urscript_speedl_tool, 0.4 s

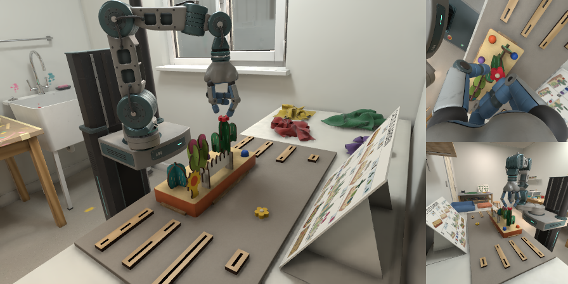R 17 249 855, -1 100 0, 64 0 -77, 45, tips 0 -33 157, -23 0 96, 0 31 157, 17 0 125. Base. Camera 477, -2 39 92, 100 6 0

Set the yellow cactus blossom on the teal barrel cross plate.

speedl(in_tool([-0.036, 0.085, -0.025, 0.00, 0.00, -0.04]), a=5)
rq_move(182)
set_thumb([0.000, 0.000, 0.000])
set_index([0.000, 0.000, 0.000])
set_middle([0.000, 0.000, 0.000])
set_ring([0.000, 0.000, 0.000])
set_base([0.000, 0.000, 0.000])
